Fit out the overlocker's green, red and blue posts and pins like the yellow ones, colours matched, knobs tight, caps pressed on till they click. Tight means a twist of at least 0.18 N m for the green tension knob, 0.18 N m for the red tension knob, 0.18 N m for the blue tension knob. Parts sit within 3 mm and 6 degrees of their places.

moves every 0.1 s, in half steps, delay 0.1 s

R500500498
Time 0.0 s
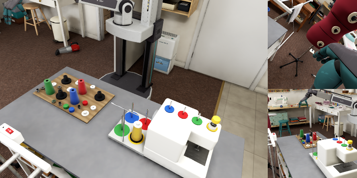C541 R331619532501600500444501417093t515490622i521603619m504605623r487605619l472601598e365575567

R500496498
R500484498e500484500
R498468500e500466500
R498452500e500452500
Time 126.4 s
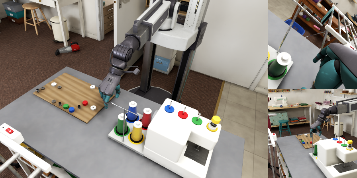C541 R479661410503600505446506416036t515510614i515585616m506537587r491531578l482532570e500606455

R435558556508508497500t501505493i501493491
R437558554506508497500t501506495i501496494
R438558552506508497500t500501499i500499500
R442558549506508497500t500504499i501497498m500499497r500499497l501500499
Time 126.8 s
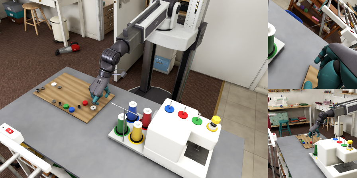C541 R466673422507599508441511420025t516517607i516579606m506537587r491531578l482532570e489616462

R447560546506506497500t500502499i500498499m500499500r500500499l500501501
R453558543t500503499i500499499m500499500l500501500
R458558538502502500500t500500499m500500501l500501501
R468554526t501500500
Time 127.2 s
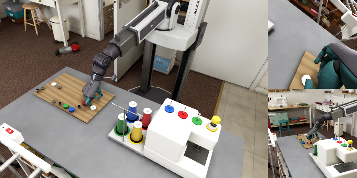C541 R456686431509599510439514422022t516519606i516577605m506536587r491531578l482532570e480626468

R480544516
R491526508
hold
hold
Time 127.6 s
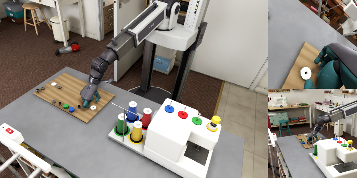C541 R453692433509599511439514422022t517519606i516577605m506536587r491531578l482533570e478631470

hold
hold
hold
R500500498
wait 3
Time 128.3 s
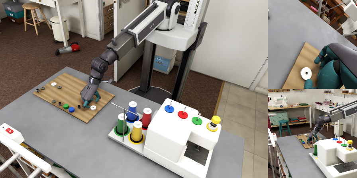C541 R454692433509599511439514422022t517519606i516577605m506536587r491531578l482533570e478631470

R498512500
R498522500
R498526500
R498524500
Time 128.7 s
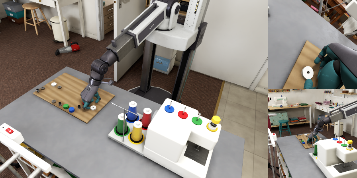C541 R453695433509599511439514422022t517519606i516577605m506536587r491531578l482533570e478633470

R498522500
R498520500
R498514498
hold
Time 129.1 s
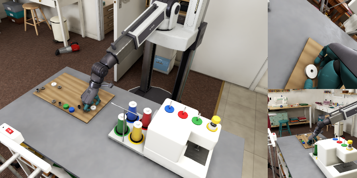C541 R453699433508599510439513422022t517519606i516577605m506536587r491531578l482533570e478637470

R500504500
hold
Rt500502499i500499501
Rt500504498i500496501
Rt500504498
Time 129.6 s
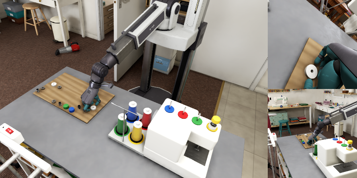C541 R453699433508599510439513422021t517520605i517576604m506536587r491531578l482533570e478637470

Rt500505499i500496501
Rt501505500i501496501
Ri501496501
Ri500496500
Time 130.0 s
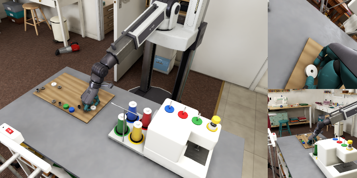C541 R453699433508599510439513422012t517527604i518571605m506536587r491531578l482533570e478637470

Ri500496500
Rt500502500i500496500
Rt499499499i500499500
Rt500502498i501498499m500499497r500499496l501499498
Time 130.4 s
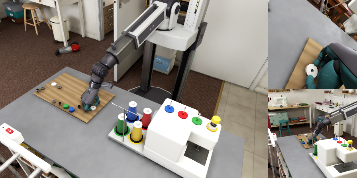C541 R453699433508599510439513422010t517527605i518568605m506536587r491531578l482533570e478637470

Ri500498499m500498496l501499496
Rt500504499i500497500m500498496r500499496
R500496500i500497500m500498496r500499496l501499496
R498488500m501498496r500499496l501500496
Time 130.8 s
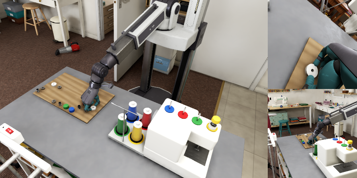C541 R453699433509599511439514422009t517527604i518568605m506534582r492530574l482531565e478637470

R498482498t501504499i501496499m501499496r500499496l501500496
R498480498m500499496r500499496l501500497
R500478500t501503499i500498500m500500498l501500499
R500478500i500498499m500501499r500500498l501500501
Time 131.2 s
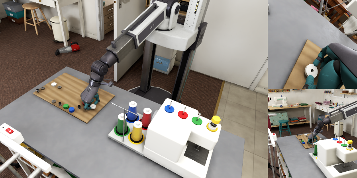C541 R453695433509599511439514422008t518527605i518567605m507532577r492529570l483531561e478633470

R498484500l500500502
Rr500501500
hold
hold
R513478494500496500500
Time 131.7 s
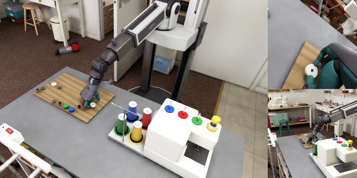C541 R453693433509599511439514422008t518527605i518567605m507533577r492530570l483531562e478632470

R528454485500490500500
R546440475500486500500
R563434466500484498500
R574434462500484498500
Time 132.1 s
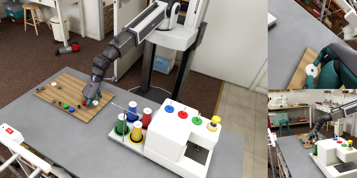C541 R461683430507599511445513418008t518527605i518567605m507533577r492530570l483531562e485622467

R578436461500482498500
R578440459500482498500t500504498i500497499r500500498
R580440459500482498500i500496499m500500499l501500500
R582442459500482498500t500505498m500500498r500500496l501500499
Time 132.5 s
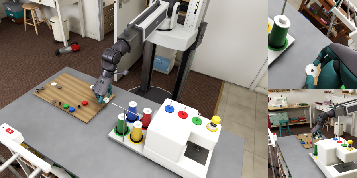C541 R477670421507599512456514411008t518527604i518567605m507533577r492530570l483531562e497611462

R582444459500482498500i501495499m500499497r500499496l501500498
R582444457500482498500m500499496r500499496l501500498
R582444457500482498500r500500496l501500498
R582444457500482498500t501505498
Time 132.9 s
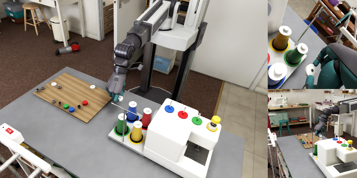C541 R493659413505599513466514407008t517527604i518567605m507533574r492529567l483531560e507603457

R580444457500484498500
R580444459500484498500
R580446459500482498500
R578448459498482498500
